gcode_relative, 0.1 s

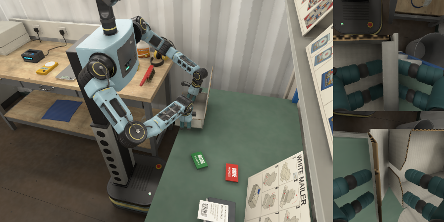R 399 -2 947, 0 41 -91, -4 91 41, 40, tips 18 -28 112, 19 28 112, -19 28 112, -19 -29 113. L 360 273 866, -30 2 -95, -1 100 2, 6, tips 19 11 109, 19 -11 108, -19 -11 106, -19 12 108. Base. Camera 563 -888 1846, -22 71 -67, 97 25 -6

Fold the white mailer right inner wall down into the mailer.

T1 G91 G1 X-3.2 Y-14.2 Z15.0 A-3.1 B-1.1 C-0.6 S39.8
T2 G91 G1 X0.0 Y0.0 Z0.0 A0.0 B0.0 C0.0 S3.0
